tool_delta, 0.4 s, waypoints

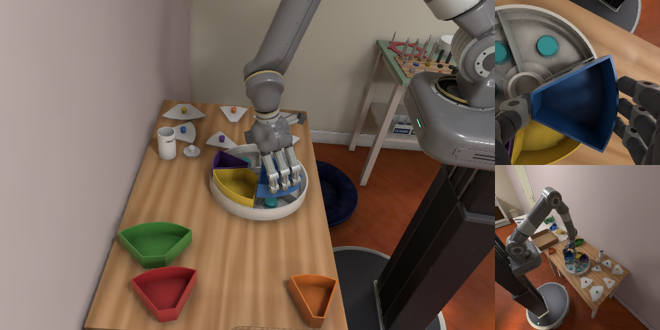R 134 676 776, 22 97 -1, 34 -8 -94, 104, tips 0 -67 176, 30 57 178, 0 61 178, -30 57 178. Camera 812, 6 65 76, 100 -9 0

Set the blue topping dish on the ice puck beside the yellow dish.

R495500521501499500485t500512501i500493500m500494500r500494500
